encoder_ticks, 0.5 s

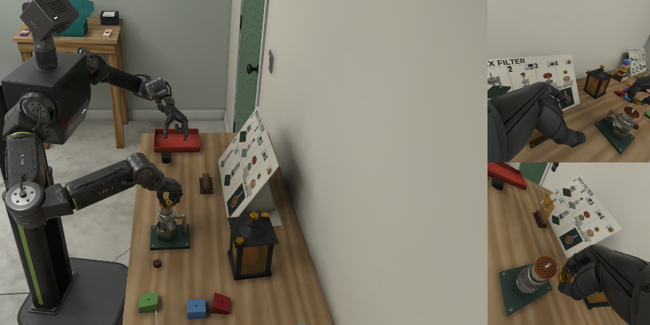R joints 43 65 -42 111 80 -63 -10, 497 -253 183, 1 0 -100, 70 71 0, 15, tips 13 26 104, 19 55 106, 5 52 105, -9 36 47, -18 35 43. L joints 42 42 -45 132 44 -67 86, 460 28 253, 0 -71 -71, -100 0 0, 37, tips 12 -5 105, 13 -73 106, 6 -37 62, -8 -33 55, -18 -32 50. Torso joints 831. Base. Camera 762 -1342 1096, -3 83 -56, 99 9 7
2540,2787,1568,3311,2955,1330,1938,15,13,26,104,19,55,106,5,52,105,-9,36,47,-18,35,43,2530,2530,1533,3548,2547,1290,3022,37,12,-5,105,13,-73,106,6,-37,62,-8,-33,55,-18,-32,50,831,0,0,2048

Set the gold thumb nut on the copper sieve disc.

2548,2790,1573,3327,2985,1311,1922,1,16,50,94,18,41,101,5,42,100,-9,36,46,-18,34,43,2530,2530,1533,3548,2547,1289,3022,37,12,-5,105,13,-74,106,6,-37,62,-8,-33,55,-17,-32,50,831,0,0,2048
